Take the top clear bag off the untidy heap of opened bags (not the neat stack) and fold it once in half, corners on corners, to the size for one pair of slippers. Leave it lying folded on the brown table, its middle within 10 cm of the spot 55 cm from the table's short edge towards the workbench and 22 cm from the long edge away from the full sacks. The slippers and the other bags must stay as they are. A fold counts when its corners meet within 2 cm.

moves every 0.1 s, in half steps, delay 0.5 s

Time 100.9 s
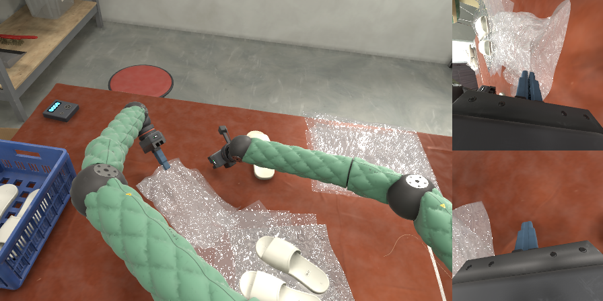C546 R504742470456577545572501569000e635669379 L467732448554564445455577546002e447649359

hold
hold
hold
hold
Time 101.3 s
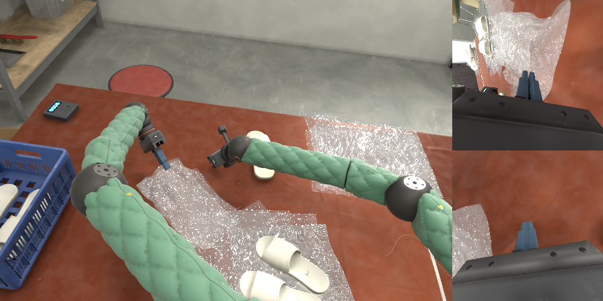C546 R504742471455576546572500569000e634670379 L467732448554564445455576546002e447649359

hold
hold
hold
hold
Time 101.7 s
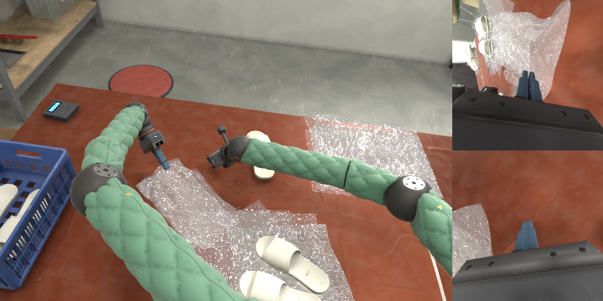C546 R504742471455576546572500569000e634670378 L467732448554564445455577546002e447649359

hold
hold
hold
hold
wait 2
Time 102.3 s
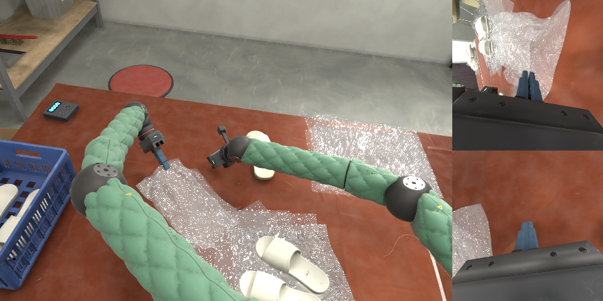C546 R504742471455576546572500569000e634670378 L467732448554564445455577546002e447649359

hold
R501492476501484502500 L502490496
R501490455502470503500 L502484496
R502490450502464503500 L502480496
R500492451502464503500 L502480496
R491492459502464503500 L501482497
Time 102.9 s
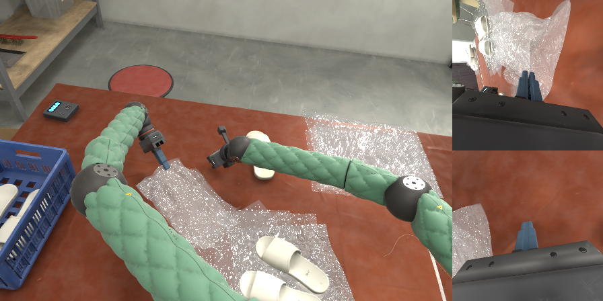C546 R504742471455576546572500569000e634670378 L467732448554564445455577546002e447649359

R484494466502462503500e485534491 L501484497
R481494472502462503500 L502486496e521508522
R483494475502466503500 L502486496e522506524
R491494482499480503500 L502488496
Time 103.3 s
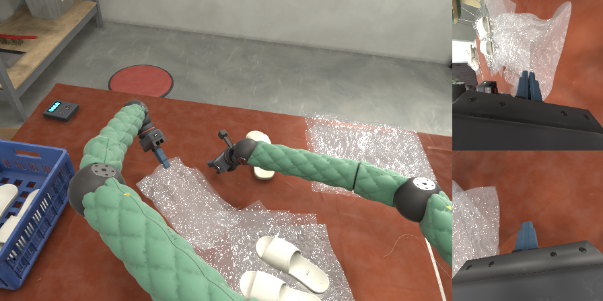C546 R504741462445575536555500583000e641673380 L467730448553564445455576546002e446648358

hold
hold
hold
hold
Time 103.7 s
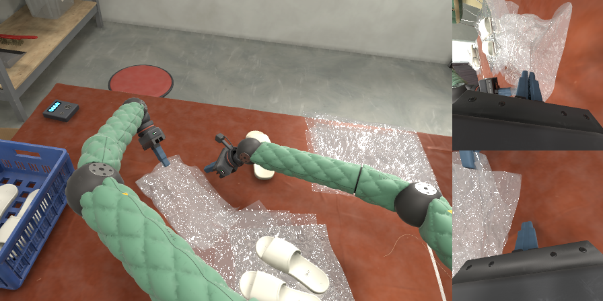C546 R500740455435573520530500595000e643677379 L467727447554564445455577546002e446647357

hold
hold
hold
hold
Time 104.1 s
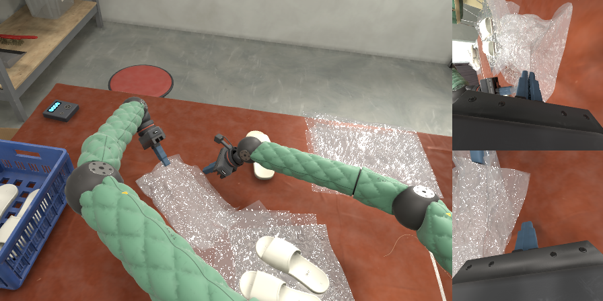C546 R499740454433573516525501597000e643680378 L467727447554564445455577546002e446646357

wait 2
R465494493
R433494490
R428500490 L501496497
R446506496502500499500 L502498499
R472518496 L503506498
R493528497 L503516498
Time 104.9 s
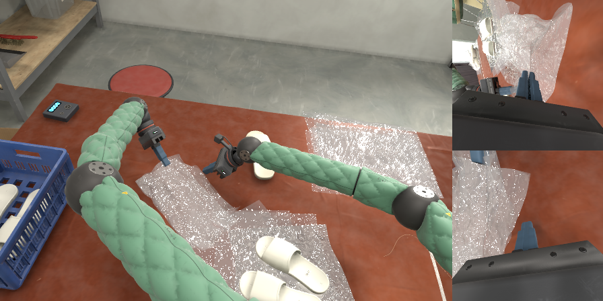C546 R499740454433573516525501597000e643680378 L467727447554564445455577546002e446646357

R501528497 L502522499
R501524497e462520481 L501522497
R502512496e468510487 L500512496500500500500
hold
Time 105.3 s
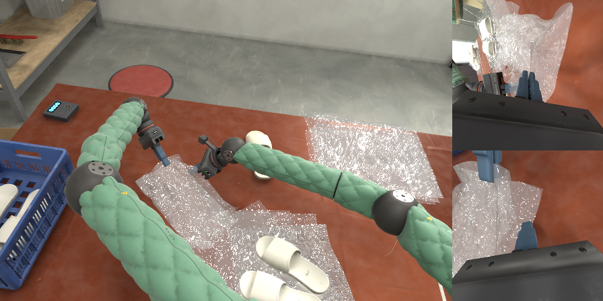C546 R485741453434573516524501597000e627681374 L467727447554564445455577546002e446646357

R502502496
hold
L501496497
hold
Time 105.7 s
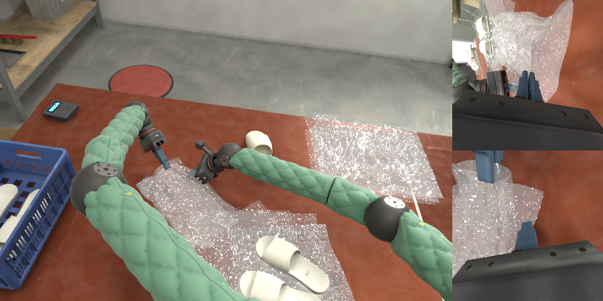C546 R484748453433573516524500597000e623685372 L467732448554564445455577546002e447649359

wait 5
L493500493500498500500
L483506487500494500500
L479508485500494500500
L481508484500494500500
R502502496 L483508484500494500500
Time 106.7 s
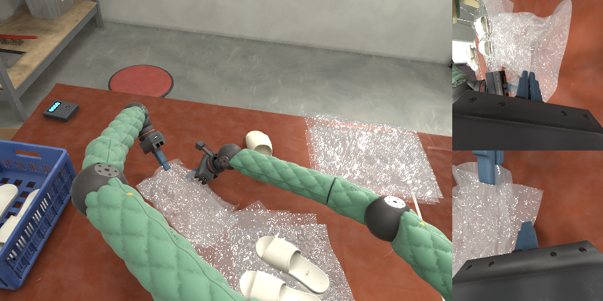C546 R484748453433573517524500597000e623684372 L467733447554564445455577546002e447649359

L483506487500494500500
L489502490
hold
hold
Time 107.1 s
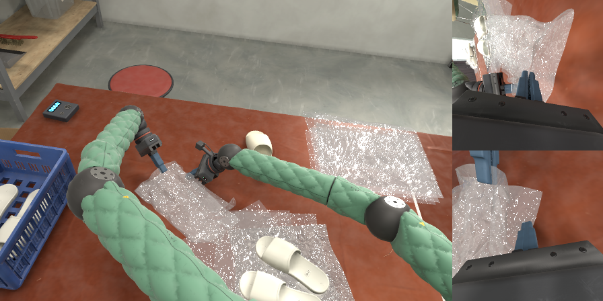C546 R484748453433573517524500597000e623684372 L464734446555564447454577545002e445650357

hold
hold
hold
hold
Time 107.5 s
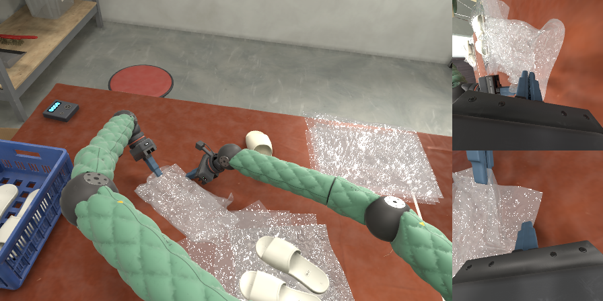C546 R484748453433573517524500597000e624684372 L460737443557564449452577543002e443651354

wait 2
L500522500506506506500
L498544501512510512500e528518530
L500542500509510511500
L499524498508508509500
L499520498509508506500
L499516498508508505500
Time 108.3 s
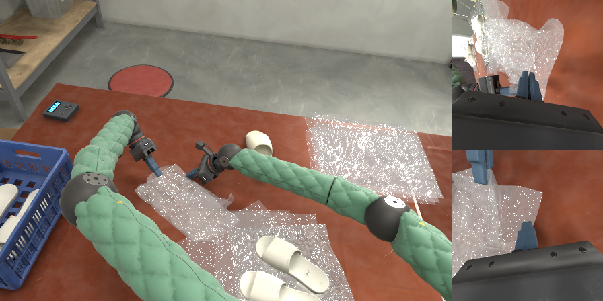C546 R484748453433573517524500597000e623684372 L460737443557564449452577543002e443651354

L500510500505504504500
R504498495
R519484493
R537466491
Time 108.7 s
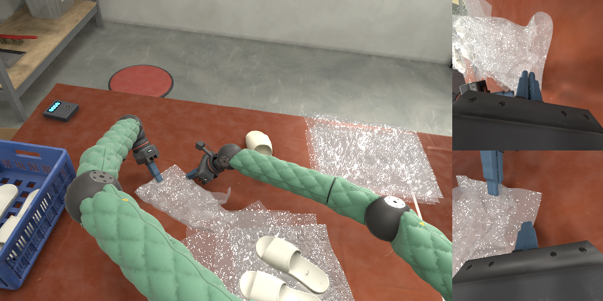C546 R484748453433573516524500597000e624684372 L460745444549571450450570551002e445651356

R546454491
R544450487497500499514
R548444487487506498510e542478514 L502504496501500502500
R552442485477510500520e537476515
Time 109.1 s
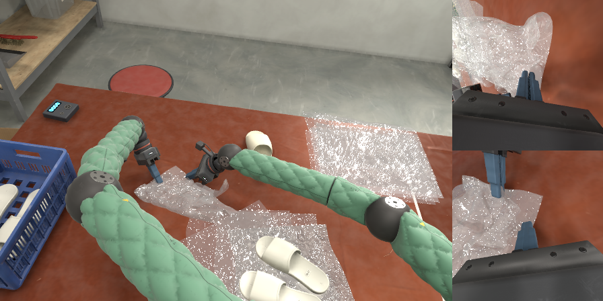C546 R484748452433573517524500597000e624684372 L460747444546574450451567555002e445652356

R550440486474510500500
R550442486471512499517
R551456483467512497500
R549472480466510495506 L501504497
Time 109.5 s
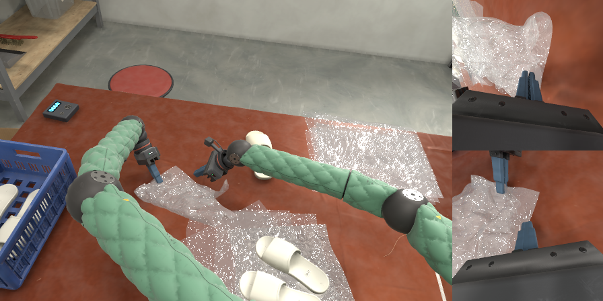C546 R492740451434573516525501597000e637680377 L459747444546574450451568555002e445652356

R549480480466510495500
R549482480466512495507e514502501
R547482481467512497500e513500502
R544482480467510497503
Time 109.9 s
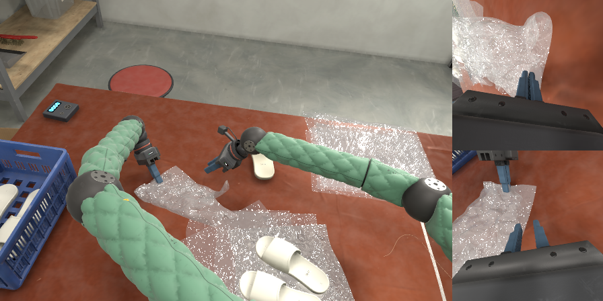C546 R503728448436576508533518593027e649673381 L459747444545574450451568555002e445652356

R547496481468508494500
R546510479469508491504
R546516479470508490500
R546516479470508490503
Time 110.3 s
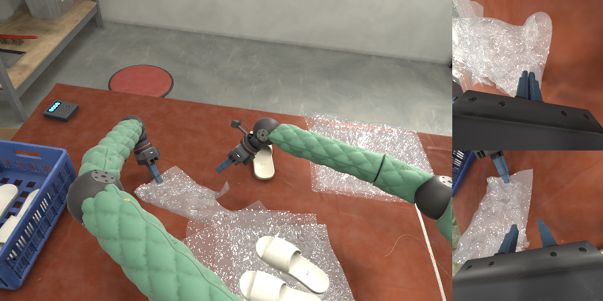C546 R514724444439579494542539582040e656672382 L459747444545574450451568555002e445652356

R545516477471506492500e501516497
R541516479474506492500
R526508489482504494500
hold
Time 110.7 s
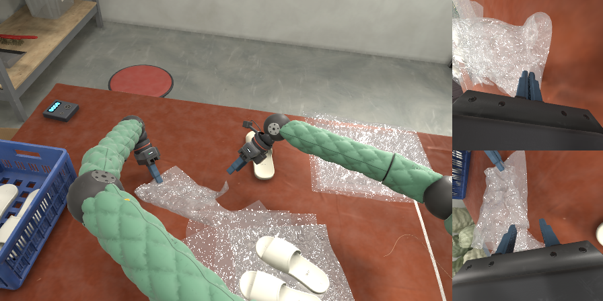C546 R524723440442579480550554567047e662673382 L459747444545574450451568555002e445652356

R501496497
hold
hold
hold
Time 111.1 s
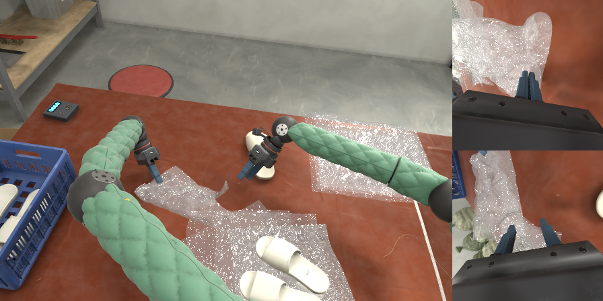C546 R534728436446577466558563552050e667675381 L459747444545574450451568555002e445652356

R502496499503500501493
R509492499512496504500 L499504506
R516488499519492507494 L496504517504500502500
R517486501521490508500 L496504521505500504500
R517486501524490509493 L495504519
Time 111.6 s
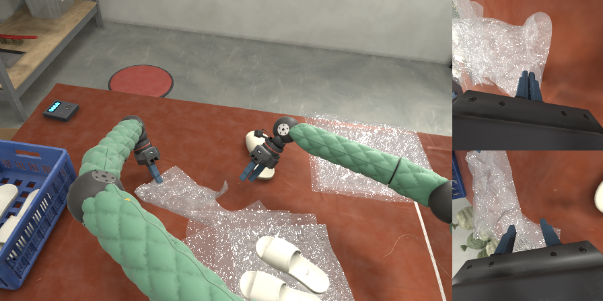C546 R535728436447576464559564549050e667676381 L459747444545574450451568555002e445652356

R517484501524490509500 L494504520505498504500
R518486498524490509494e525498499 L495504522
R512492497528490507500 L495504526505500504500
R509500495530490503494 L497504530506500506500
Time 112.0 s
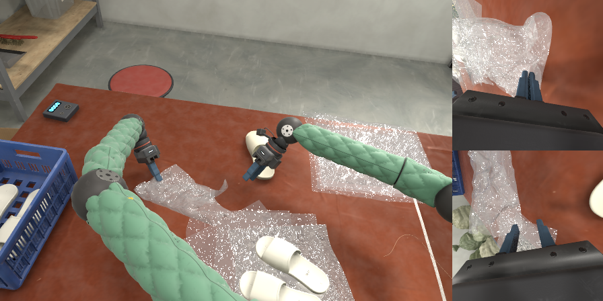C546 R537727436445578469554561558037e671675381 L459747447545574450451567555002e447653358

R505502492533488503500 L499502533
R505500492533488503494 L498502532503500505500
R506502494533488503500 L501502532503500505500e573536549
R505502492533488503496 L500502531505500504500
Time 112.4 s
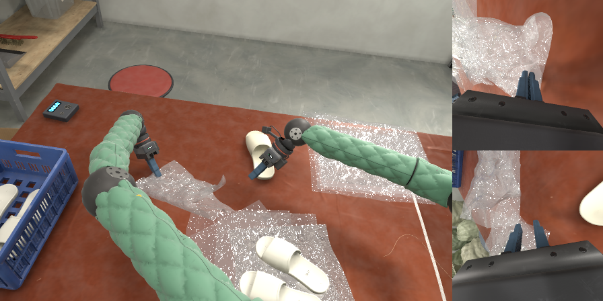C546 R540724437442579480545552572024e679674381 L457747452544576452449565556002e451655362

R506500491533490503500 L501502532506500506500
R505500492532490502494e515494498 L499502529
R503500493532488502500 L503500524503500505500
R505500492530488503500 L506500513
